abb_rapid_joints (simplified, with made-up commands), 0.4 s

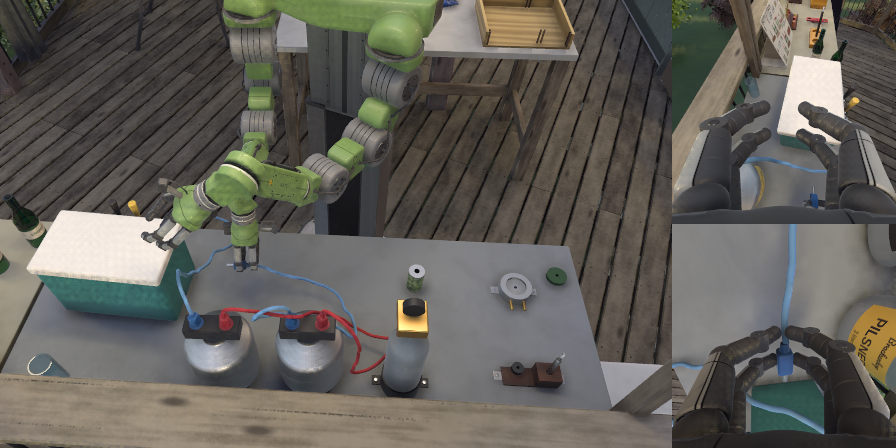R joints -24 -20 81 50 40 -122 38, 508 -12 908, 23 7 -97, 86 45 23, 3, tips 19 -10 144, 18 9 144, -18 16 145, -18 -14 145. L joints -13 34 45 58 75 -116 98, 666 -95 1193, 38 -70 -60, -88 -48 1, 30, tips 18 23 147, 18 -23 146, -18 -23 147, -18 23 147. Torso joints 694. Base. Camera 1093 540 2033, -56 -28 -78, -44 90 -1
T_ROB_R: MoveAbsJ [-24.5,-19.7,81.2,50.5,40.0,-121.6,38.5], v10, fine, tool0;
T_ROB_R: g_MoveTo 2.8;
T_ROB_R: Set_thumb [18.5,-9.9,143.7];
T_ROB_R: Set_index [18.4,8.9,143.8];
T_ROB_R: Set_middle [-18.4,15.5,145.4];
T_ROB_R: Set_ring [-18.4,-14.2,145.0];
T_ROB_L: MoveAbsJ [-13.4,34.4,45.2,57.6,75.1,-115.8,98.5], v10, fine, tool0;
T_ROB_L: g_MoveTo 30.1;
T_ROB_L: Set_thumb [18.2,22.9,146.7];
T_ROB_L: Set_index [18.4,-23.2,146.4];
T_ROB_L: Set_middle [-18.4,-23.0,146.8];
T_ROB_L: Set_ring [-18.4,23.3,146.7];
Set_torso [693.9];
Set_base [0.0,0.0,0.0];

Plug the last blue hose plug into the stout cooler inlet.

T_ROB_R: MoveAbsJ [-18.4,-29.5,88.9,60.1,53.7,-146.1,38.0], v300, fine, tool0;
T_ROB_R: g_MoveTo 0.0;
T_ROB_R: Set_thumb [18.5,13.8,129.5];
T_ROB_R: Set_index [18.4,-25.1,119.6];
T_ROB_R: Set_middle [-18.4,-26.2,118.4];
T_ROB_R: Set_ring [-18.4,25.9,118.9];
T_ROB_L: MoveAbsJ [-13.4,34.3,46.3,56.5,74.9,-115.6,98.2], v20, fine, tool0;
T_ROB_L: Set_thumb [18.2,22.7,146.7];
T_ROB_L: Set_index [18.4,-23.3,146.8];
T_ROB_L: Set_middle [-18.4,-23.1,146.9];
T_ROB_L: Set_ring [-18.4,23.4,146.5];
Set_torso [691.7];
Set_base [0.1,0.0,0.0];
